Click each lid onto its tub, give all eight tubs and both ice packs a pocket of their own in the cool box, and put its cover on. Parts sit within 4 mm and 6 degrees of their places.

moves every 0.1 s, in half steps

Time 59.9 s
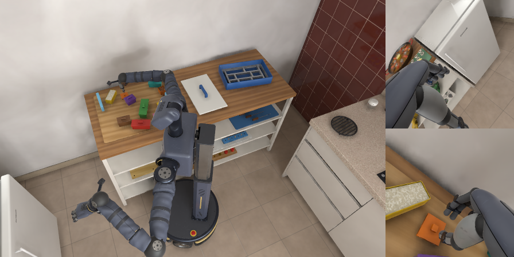C552 R370870629500600500460500592028t514525625i523569625m506568625r490540566l479539560e460811601 L377830373500600500600500503096t515512623i521394624m504394625r487393622l472396602e463804327

R502500500
hold
R500504500
R500522500
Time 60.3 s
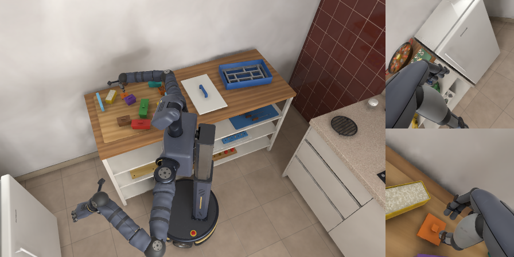C552 R370870629500600500459499591028t514525625i523569625m506568625r490540566l479539560e461811601 L377830373500600500600500503096t515512623i521394624m504394625r487393622l472396602e463804327

R500540500
R500552500
R500554500
R500542500
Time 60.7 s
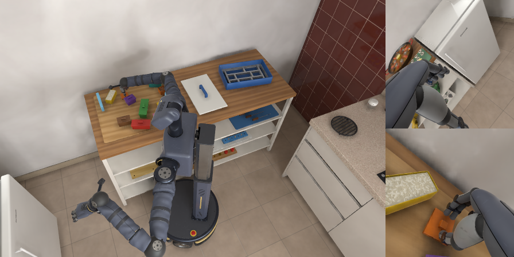C552 R370881629500600500459500591028t514525625i523569625m506568625r490540566l479539560e459814600 L377830373500600500600500503096t515512623i521394624m504394625r487393622l472396602e463804327

R500524500
R502510500
R502504500
hold
hold
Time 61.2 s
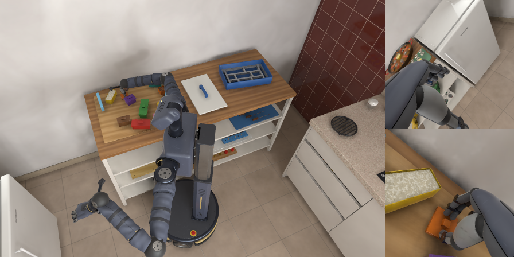C552 R370883629500600500459500591028t515526625i523569625m506568625r490540566l479539560e459815600 L377830373500600500600500503096t515512623i521394624m504394625r487393622l472396602e463804327

Rt500509500i500492500m500492500
Rt501503499i500497500m500499500
Rt501508498i500497499m500497499r500500499l500501499
Rt501512497i500496499m500496499r500500497l500500497
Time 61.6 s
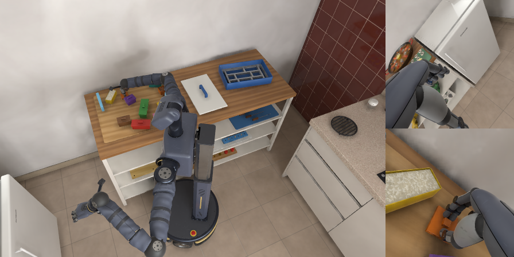C552 R370883629500600500459500591020t515530624i523564625m506565625r490540566l479539560e459815600 L377830373500600500600500503096t515512623i521394624m504394625r487393622l472396602e463804327

R500494502t501512497i500495498m500494498l501500497
R500480500i500496499r500500497l501500497
R502450500i499496499r500500497l501501497
R504416501r500500497
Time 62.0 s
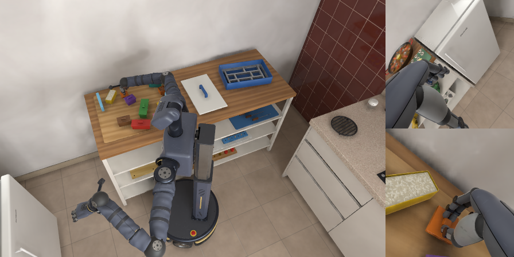C552 R370878630500600500459499591012t516535623i524563625m507562624r490540562l479539556e460814601 L376830373500600500600500503096t515512623i521394624m504394625r487393622l472396602e463804327

R518414501r500500497l500500498
R540440505498498500500r500500497l500500498
R569470512498496498500
R599488517500494500500r499501498l500501498
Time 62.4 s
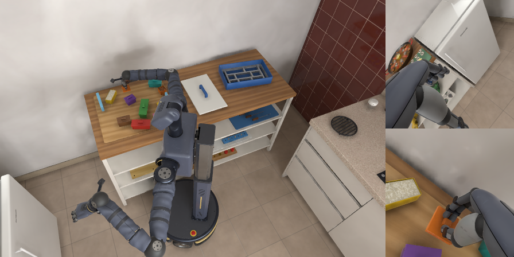C552 R378864631500600500458500591012t516535623i523563625m507562624r491540558l479540553e470810603 L376830373500600500600500503096t515512623i521394624m504394625r487393622l472396602e463804327

R618498520500494500500
R627500519500494500500
R629500518500494500500r500501499l500501499
R629500518498494500500e619472478
